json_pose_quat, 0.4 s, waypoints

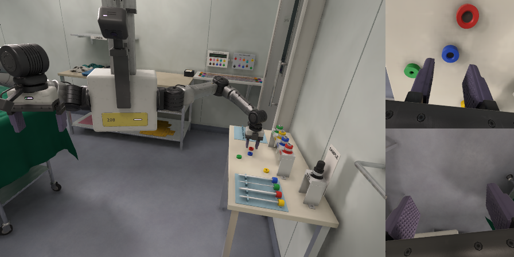R 486 -182 1183, 0 0 -100, 0 -100 0, 94. L 102 680 863, 0 0 -100, 34 94 0, 42. Base. Camera 1099 101 1464, -88 20 -43, 19 98 7
{"right": {"position": [0.486, -0.182, 1.183], "rotation": [0.000, 1.000, -0.001, 0.000], "gripper": 0.094}, "left": {"position": [0.102, 0.680, 0.863], "rotation": [0.000, 0.175, 0.985, 0.001], "gripper": 0.042}, "base": [0.000, 0.000, 0.000]}

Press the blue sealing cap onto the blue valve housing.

{"right": {"position": [0.485, -0.182, 1.184]}, "left": {"position": [0.102, 0.681, 0.859], "gripper": 0.041}}
